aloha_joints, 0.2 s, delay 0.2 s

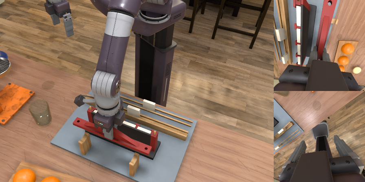R joints -29 16 14 117 0 33 29, 350 -28 258, 0 0 -100, 0 -100 0, 94. L joints 31 38 37 61 0 44 84, 470 434 154, 0 0 -100, 91 42 0, 17. Torso joints 907. Base. Camera 738 855 892, -45 -50 -74, -76 66 1
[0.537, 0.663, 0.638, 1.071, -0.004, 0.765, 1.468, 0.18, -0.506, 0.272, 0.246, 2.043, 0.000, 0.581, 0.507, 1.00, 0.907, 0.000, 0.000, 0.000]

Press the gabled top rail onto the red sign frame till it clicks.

[0.556, 0.378, 0.795, 1.338, -0.005, 0.633, 1.450, 0.00, -0.506, 0.279, 0.239, 2.041, 0.000, 0.583, 0.507, 1.00, 0.906, 0.000, 0.000, 0.000]
